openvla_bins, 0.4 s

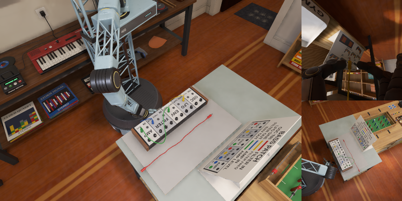R 101 167 1445, 75 39 53, 2 -82 57, 26, tips 0 -26 158, 30 124 157, 0 24 160, -30 125 157. Base. Camera 1787, -6 -57 -82

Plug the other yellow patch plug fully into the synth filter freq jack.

147 128 127 128 128 128 45 128 128 128 128 128 128 128 128 128 128 128 128 128 128 128
